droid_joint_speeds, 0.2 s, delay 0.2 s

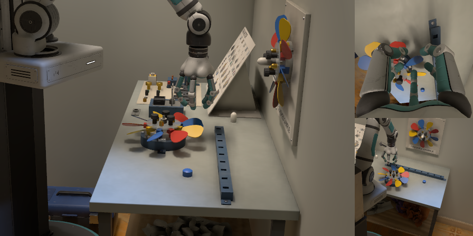R joints -23 29 111 2 40 66, 516 200 118, -1 2 -100, 72 -70 -2, 53, tips 0 -35 146, 33 -11 146, 21 28 147, -20 28 147, -33 -11 147. Torso joints 633. Camera 1183 -1358 614, -40 86 -31, 90 43 3

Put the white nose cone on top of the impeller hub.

[-0.17, 0.19, -0.34, 0.01, 0.13, -1.65, 0.66, 0.000, 0.000, 0.000, 0.000, 0.000, 0.000, 0.000, 0.000, 0.000, 0.000, 0.000, 0.000, 0.000, 0.000, 0.000, 0.000]
